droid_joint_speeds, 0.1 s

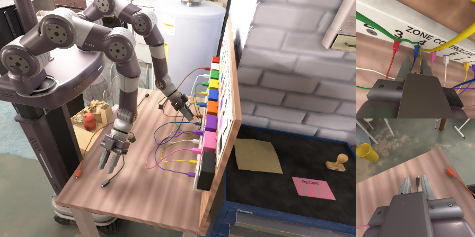R joints -14 54 38 94 113 -42 8, 304 -272 86, -19 -68 -71, -97 26 0, 30. L joints -6 50 47 71 -11 -35 24, 583 108 105, 71 -19 -68, 0 -96 26, 30. Torso joints 842. Base. Camera 607 -734 769, -8 77 -63, 98 17 8

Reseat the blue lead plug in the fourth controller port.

[0.00, 0.01, -0.01, -0.01, 0.01, 0.00, -0.02, 0.68, 0.00, 0.28, -0.20, -0.29, -0.05, 0.20, 0.07, 0.68, 0.000, 0.000, 0.000, 0.00]
